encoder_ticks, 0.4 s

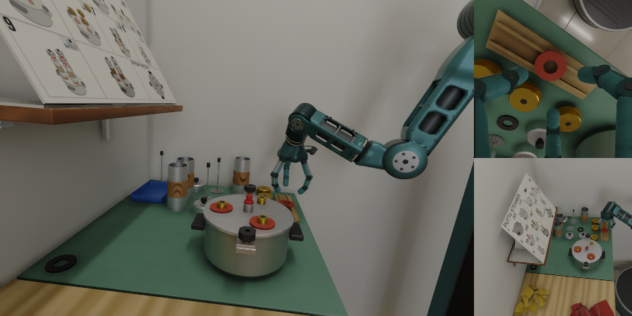R joints 21 12 102 -37 -96 -122, 417 -199 81, 0 0 -100, -2 100 0, 66, tips 0 -41 152, 36 21 152, -36 21 152. Torso joints 726. Base. Camera 576 568 341, 2 -97 -22, -100 -4 7
2286,2187,3214,1630,959,659,66,0,-41,152,36,21,152,-36,21,152,726,0,0,2048

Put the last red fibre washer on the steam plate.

2298,2187,3182,1627,974,690,66,0,-42,152,36,21,152,-36,20,152,726,0,0,2048
